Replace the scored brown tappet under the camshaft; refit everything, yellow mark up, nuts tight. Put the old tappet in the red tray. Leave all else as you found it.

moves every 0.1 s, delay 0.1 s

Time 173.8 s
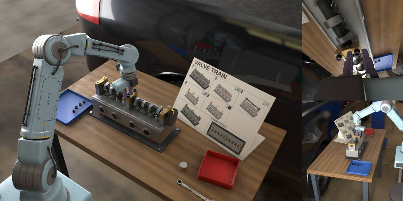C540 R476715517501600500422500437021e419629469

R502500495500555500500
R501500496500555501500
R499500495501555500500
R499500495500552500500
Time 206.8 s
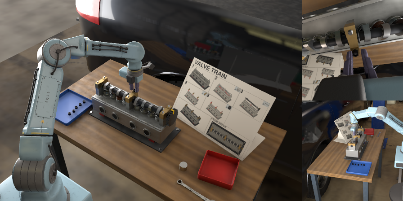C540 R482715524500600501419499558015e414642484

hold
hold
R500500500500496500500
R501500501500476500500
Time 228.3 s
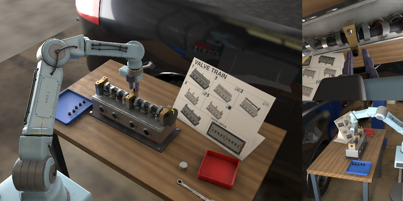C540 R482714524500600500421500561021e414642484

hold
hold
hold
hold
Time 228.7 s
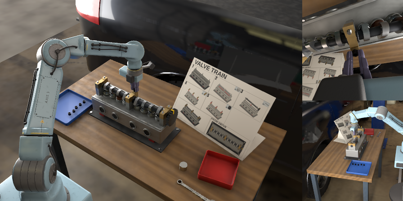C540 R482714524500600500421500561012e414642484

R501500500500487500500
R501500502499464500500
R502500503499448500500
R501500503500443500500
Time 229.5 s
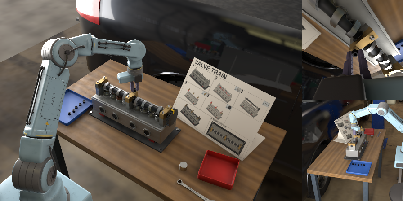C540 R482714526500600500415500447012e425635475

R499500502499442500500
R498500501500443499500
R498500501500443499500
R498500500500443500500
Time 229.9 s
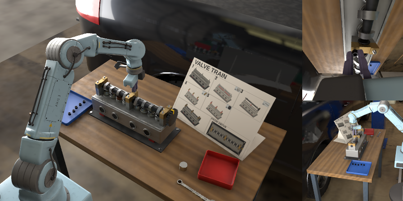C540 R481714527500600500477500403012e429633471

R498500499500442500500
R498500499499442499500
R498500498499442499500
R499500498500442500500
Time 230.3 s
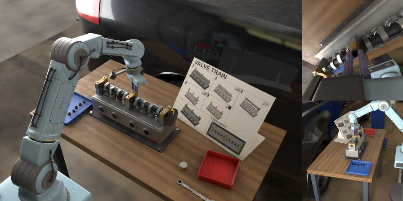C540 R480714526500600500559500419012e435631466

R500500498500444500500
R500500497500444500500
R501500497500445500500
R501500497500445499500
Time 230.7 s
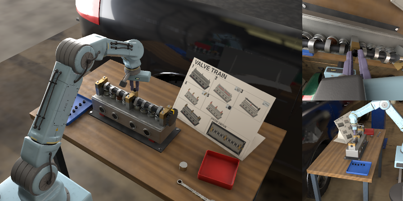C540 R479714525500600500600500503012e442630460

R502500498500445500500
R502500498500445500500
R503500498500445500500
R503500499500445500500
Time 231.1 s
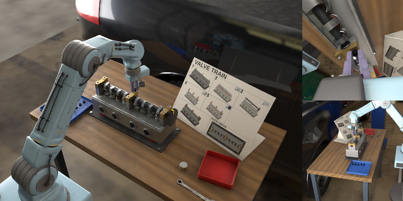C540 R480713524500600500573500569012e446630457

R503500499500450500500
R502500500500471500500
R501500500500490500500
hold
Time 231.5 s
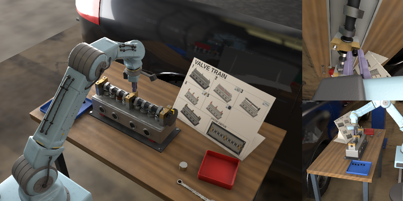C540 R480713524500600500513500599012e451631454

hold
R501500500500501500510
R501500500500501500509
hold
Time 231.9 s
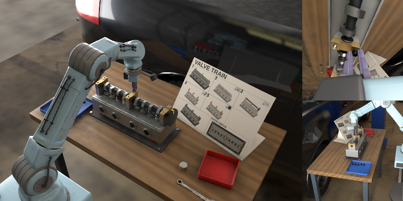C540 R481713523500600500513500599013e451631454

hold
R499500500500502500500
R499500498500507500500
R498499497500515500500
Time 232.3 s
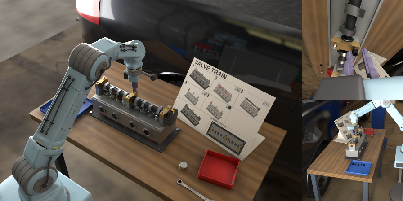C540 R481713523500600500514500599021e451631454

R496500499500531500500
R496500501500546500500
R496500503500553500500
R496500504500555499500
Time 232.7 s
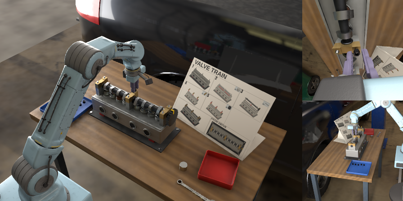C540 R479713523500600500564500577021e446629456

R497500505500555500500
R498500505501555500500
R500500504500555500500
R500500505500555500500
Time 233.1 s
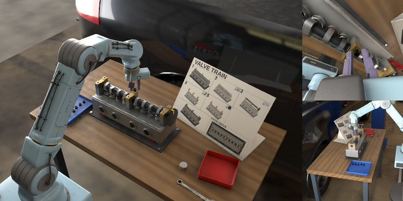C540 R478713525500600500599500515021e441629460

R501500505500555500500
R502500504500556500500
R503501504500556500500e486505514
R504501504500555500500
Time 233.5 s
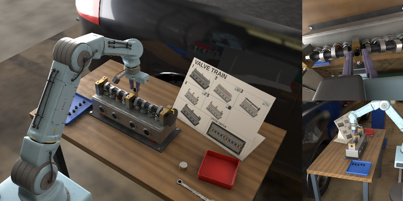C540 R479713527500600500577500436021e436630464

R504500503500555500500
R505500501500555500500
R505500500500555500500
R505500499501555500500
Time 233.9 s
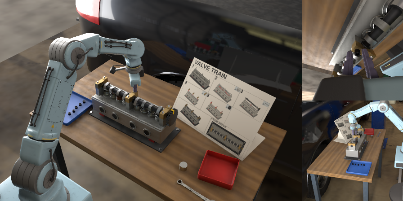C540 R481713528500600500494500400021e430633471

R505500497501556500500
R504501497500555500500
R503501497500555500500
R502500496500555500500
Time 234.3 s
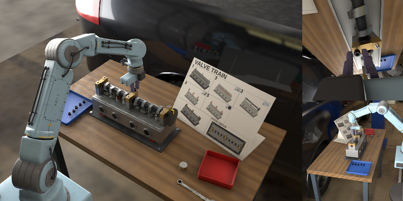C540 R483714527500600500422500438021e425636476

R502500495500555500500
R501500495501555500500
R499500495501555500500
R498500495500552500500
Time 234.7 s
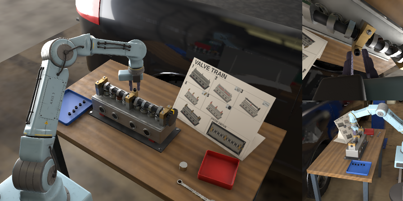C540 R483714525500600500400500506021e420638479

R497500498500538500500
R497500501500521500500
R498500501500509500500
hold
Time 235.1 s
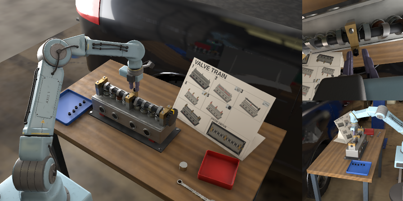C540 R482713524500600500421500561021e415641483

hold
R500500500500500500479
hold
hold
hold
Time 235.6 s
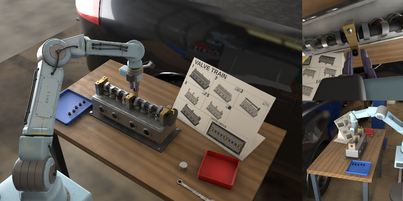C540 R482713524500600500421500561014e415641483

hold
hold
R500500500500496500500
R501500501500476500500
